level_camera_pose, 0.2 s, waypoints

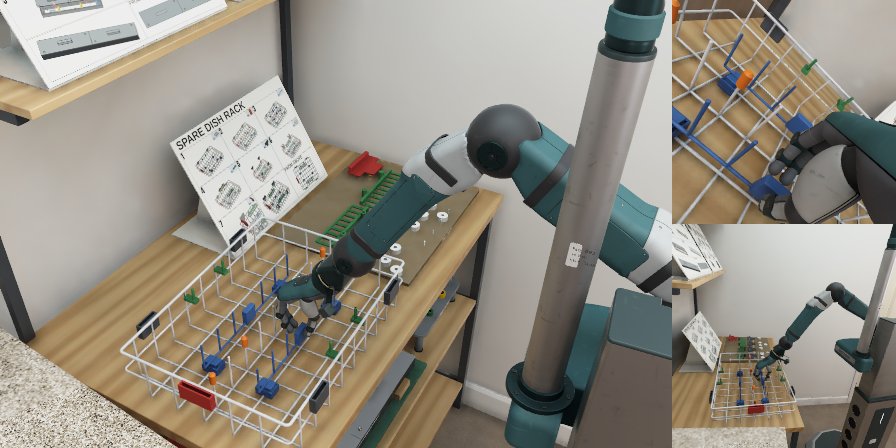R -68 936 958, 3 100 -1, -87 3 49, 20, tips 16 29 124, 24 64 125, 7 64 126. Base. Camera 998, 0 58 81, 100 0 0
R483734489503600499413503549020t500500500i500500500m500500500 B500500500

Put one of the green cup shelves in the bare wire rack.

R481725490504600500412503548018t499501500i500499500m500499500
